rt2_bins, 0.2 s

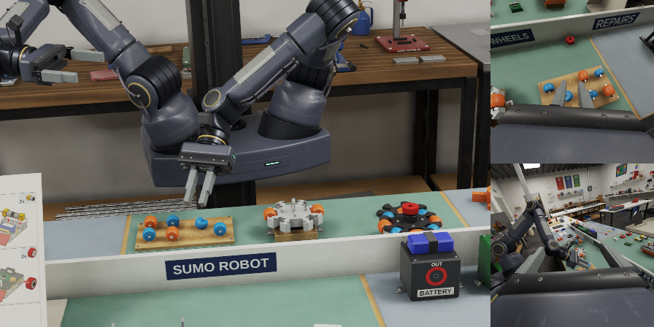R 306 -362 340, 50 86 -7, 86 -51 -10, 110. L 457 -179 76, 63 -42 -65, -55 -84 1, 22. Base. Camera 1892 -384 717, -91 20 -37, 23 97 -5

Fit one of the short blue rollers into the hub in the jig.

0 128 128 128 128 128 128 0 124 131 125 128 128 194 204 128 128 128
